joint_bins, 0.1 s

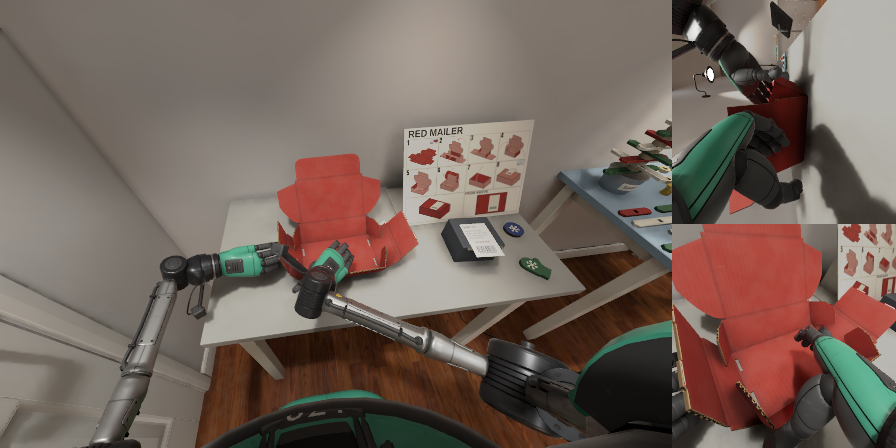R joints 19 17 -60 102 -23 -85 117, 443 -12 48, 37 29 -88, 68 -73 4, 96, tips 15 -36 106, 21 130 107, 4 131 108, -12 131 104, -31 125 83. L joints 10 12 -2 79 85 -71 -142, 493 111 43, 67 -46 -58, 38 89 -27, 46, tips 15 -16 124, 21 -77 125, 4 -78 125, -12 -78 121, -27 -81 109. Torso joints 333. Base. Head -8 46. Camera 98 -11 607, 66 -10 -75, -14 -99 1

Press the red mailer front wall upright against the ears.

128 128 128 128 128 128 128 255 128 128 128 128 128 128 128 128 128 128 128 128 128 128 128 127 128 128 129 128 128 128 124 128 128 128 128 128 128 128 128 128 128 128 128 128 128 128 128 128 128 128 128 128
